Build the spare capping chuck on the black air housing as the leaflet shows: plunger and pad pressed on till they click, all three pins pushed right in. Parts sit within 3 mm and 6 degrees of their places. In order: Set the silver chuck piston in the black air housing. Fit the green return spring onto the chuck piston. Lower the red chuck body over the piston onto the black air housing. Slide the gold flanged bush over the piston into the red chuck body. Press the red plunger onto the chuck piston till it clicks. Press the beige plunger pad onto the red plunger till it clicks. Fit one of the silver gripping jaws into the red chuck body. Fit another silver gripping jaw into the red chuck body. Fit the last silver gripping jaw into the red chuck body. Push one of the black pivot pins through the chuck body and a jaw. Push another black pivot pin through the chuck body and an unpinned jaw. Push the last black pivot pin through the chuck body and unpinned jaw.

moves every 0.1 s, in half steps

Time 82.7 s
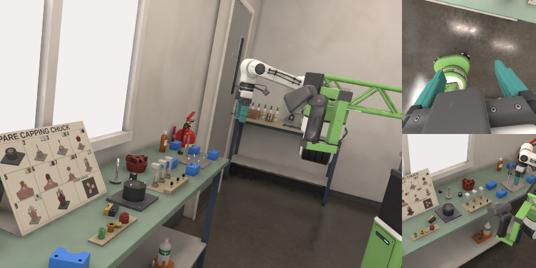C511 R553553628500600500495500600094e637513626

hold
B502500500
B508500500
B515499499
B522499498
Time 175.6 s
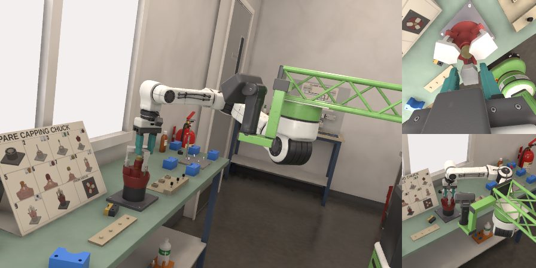C511 R460589558500600499574500567041e537532598

R504448505499498503500
R515456520498494507500
R526478540499488517500
R536506558501476534500
R542524570503466547500
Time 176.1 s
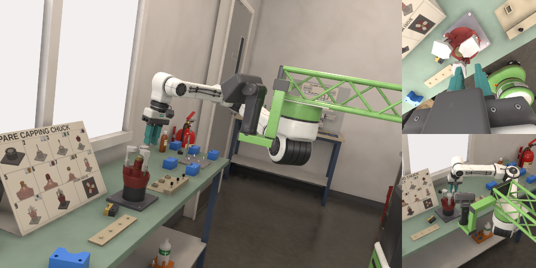C511 R465582565487599499567510574023e550531604

R546538575506460557500e665590559
R545544573509460560500e673606540
R545550572514462561500
R542554568518464559500
R540556565522466560500
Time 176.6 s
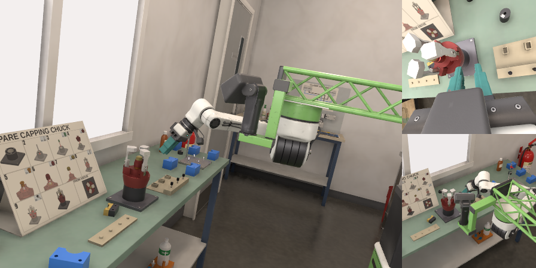C511 R476592583444583496531526591023e594561611

R540560563526470561500
R536566558531474561500e634642416
R532570551532476559500e607614410
R525570538526484548500e574582425
R517564526520490534500
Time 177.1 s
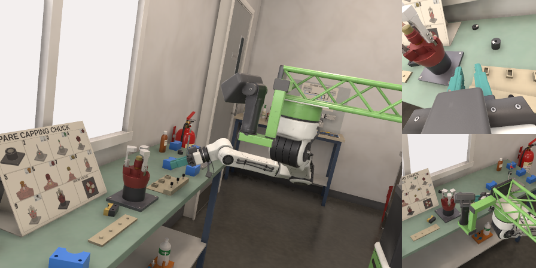C511 R486611598409542494496506600023e624593591

R508550512510496518500
R504532505504498507500
R500516500
R501506502500500500500
hold
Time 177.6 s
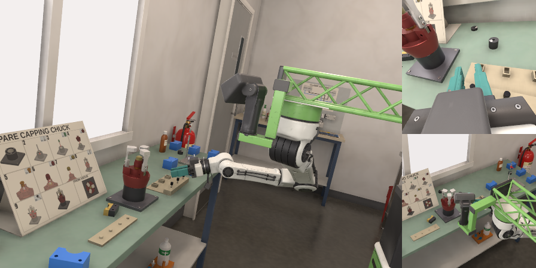C511 R487618600406534494493500600023e626597588

hold
hold
R499502498
R499508498
R500520500
R500528500
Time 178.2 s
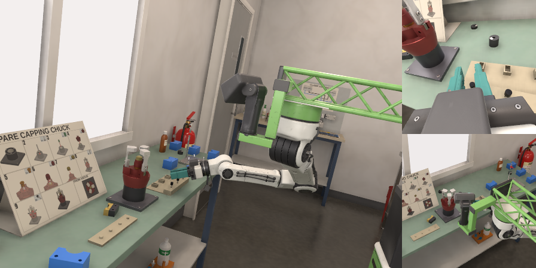C511 R487621599406534493493500600023e626598588

R500530500
R500530500500502500500
R502524499
R500514500500500500477
R500506500
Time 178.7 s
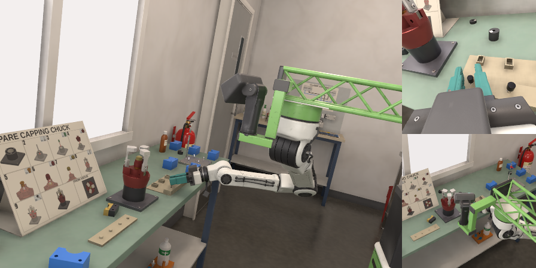C511 R487627600406534494494500600023e626601586

hold
hold
hold
hold
R500498500
R500488500
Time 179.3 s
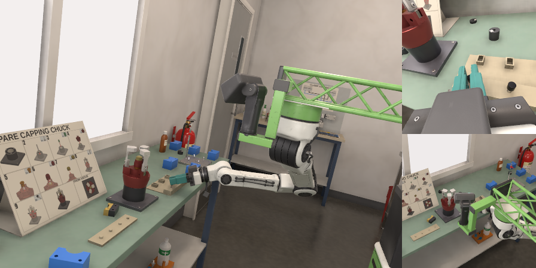C511 R487627599406534494494500600010e626601586

R500476500
R500456500
R497440499497500497500
R484438495487502485500
R468444492475504475500
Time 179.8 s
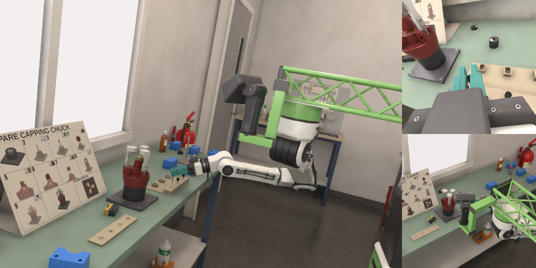C511 R486616599408538493494504600010e625596590

R454458490462510460500
R448468490453514448500
R441478492451518442500e380392578
R439482495455522441500e371386564
R438486497459526440500e365394545
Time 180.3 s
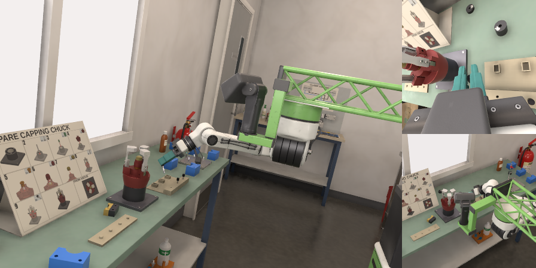C511 R472608597430569482518541589010e599573608

R439488499463530439500
R437488502469532439500
R439490501473534437500
R438494497479538435500
R438496491483540436500
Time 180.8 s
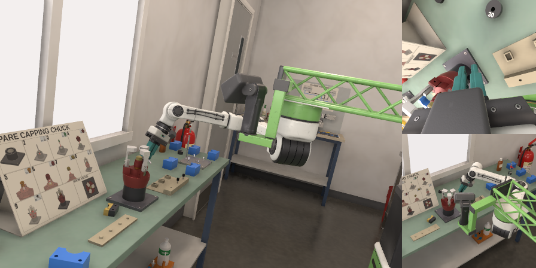C511 R456606598470592474566540564010e559553609

R444498483490538438500e338452436
R451500474494538439500e345466419
R462502462500536441500e358480408
R472508453502536442500
R482510445506532448500
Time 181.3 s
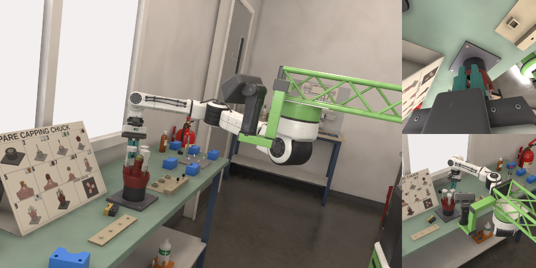C511 R444606591509595471593503537010e520546588

R491516440508526455500
R498520448508518468500
R501520466
R503514482501504496500
hold
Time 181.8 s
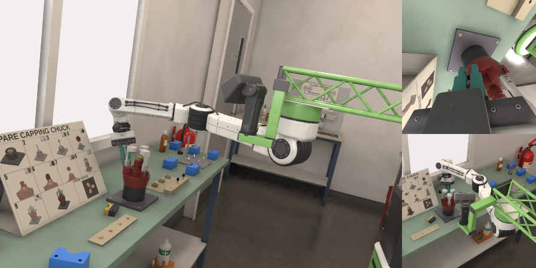C511 R442611579531591472594474520010e508550575

hold
hold
hold
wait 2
R501500502
hold
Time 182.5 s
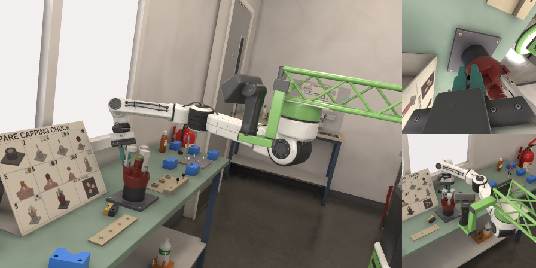C511 R443611578531591471595474519010e508550575

hold
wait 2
R501500496
R501500491501498502500
R503500491
R505500490500500500500
